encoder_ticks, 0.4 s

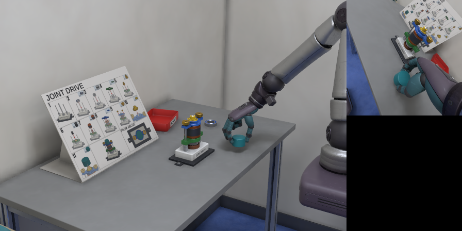R joints 61 16 42 124 43 30 -92, 435 -46 48, 0 0 -100, 82 57 0, 39, tips 15 20 124, 25 73 125, 6 74 125, -10 43 56, -22 42 51. Torso joints 601. Base. Camera -253 1469 749, 50 -79 -35, -84 -54 0
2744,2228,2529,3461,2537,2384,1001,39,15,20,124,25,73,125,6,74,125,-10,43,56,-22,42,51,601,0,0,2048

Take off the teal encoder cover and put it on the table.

2742,2281,2534,3476,2547,2325,960,24,19,61,109,21,51,119,6,53,118,-10,43,55,-21,42,51,601,0,0,2048
